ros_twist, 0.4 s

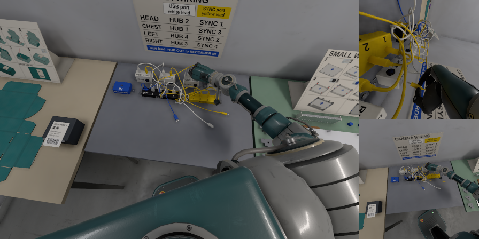R 623 -287 110, 85 -24 -46, 32 94 11, 0, tips 18 35 106, 19 56 108, 6 45 63, -10 43 56, -22 42 51. Base. Head -18 65. Camera 110 -24 741, 39 -13 -91, -31 -95 0

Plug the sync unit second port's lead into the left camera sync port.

twist: {linear: {x: 0.000, y: 0.011, z: -0.018}, angular: {x: -0.12, y: -0.14, z: -0.02}}
gripper: {position: 0.001}
thumb: {thumb_x: 0.000, thumb_y: 0.000, thumb_z: 0.000}
index: {index_x: 0.000, index_y: 0.000, index_z: 0.000}
middle: {middle_x: 0.000, middle_y: 0.000, middle_z: 0.000}
ring: {ring_x: 0.000, ring_y: 0.000, ring_z: 0.000}
little: {little_x: 0.000, little_y: 0.000, little_z: 0.000}
cmd_vel: {linear: {x: 0.000, y: 0.000}, angular: {z: 0.000}}
head: {pan: 0.00, tilt: 0.00}
